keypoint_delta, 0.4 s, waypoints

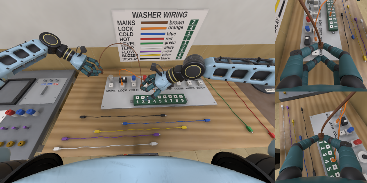R 42 365 286, -66 73 16, 24 0 97, 8, tips 18 -12 130, 19 12 130, -19 53 132, -19 -59 130. L -227 364 402, 68 73 1, 1 1 -100, 7, tips 19 10 130, 19 -13 130, -19 -5 129, -19 5 130. Base. Camera 561, 0 81 58, 100 0 0

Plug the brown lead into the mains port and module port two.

R502500501501501507497501492t501518491i500471482m500500500r500500500 L502500501499500507499500492t500478488i500534479m500531477r500469477 B488516521
